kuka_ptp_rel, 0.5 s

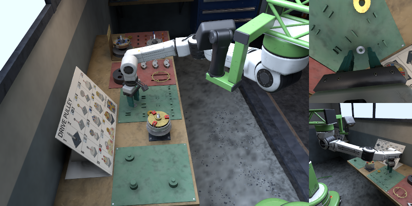R joints 15 81 -100 58 -93 77 -154, 902 184 29, 0 0 -100, -31 95 0, 42. Torso joints 421. Base. Camera 109 757 914, 54 -49 -68, -70 -72 -4

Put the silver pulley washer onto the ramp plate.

PTP_REL {A1 -0.31, A2 -0.69, A3 -0.33, A4 -0.89, A5 -0.21, A6 -0.43, A7 -0.70}
